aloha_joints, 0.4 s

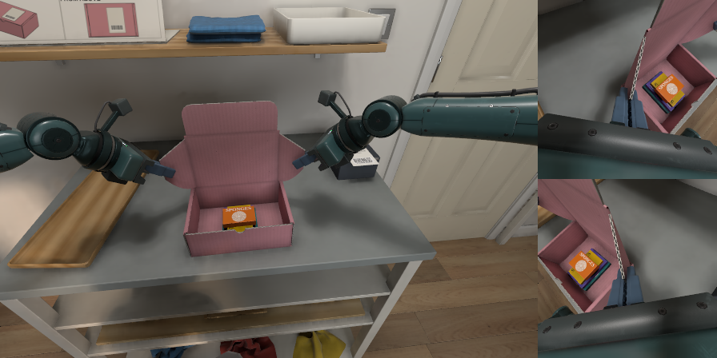R joints 107 49 -116 97 108 -31 -12, 580 -149 976, 46 54 -70, 77 -63 2, 2. L joints 93 51 -96 96 97 -40 -9, 581 144 978, 46 -55 -70, -78 -63 -1, 2. Torso joints 361. Base. Head -8 38. Camera 114 -12 1301, 78 -11 -62, -14 -99 0
[1.621, 0.887, -1.678, 1.677, 1.695, -0.706, -0.154, 0.02, 1.865, 0.851, -2.020, 1.685, 1.877, -0.545, -0.211, 0.02, 0.361, 0.000, 0.000, 0.000, -0.139, 0.663]

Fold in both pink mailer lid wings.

[1.604, 0.856, -1.649, 1.869, 1.143, -0.836, 0.641, 0.00, 1.954, 0.790, -2.099, 1.879, 1.186, -0.606, 0.797, 0.00, 0.359, 0.000, 0.000, 0.000, -0.138, 0.663]
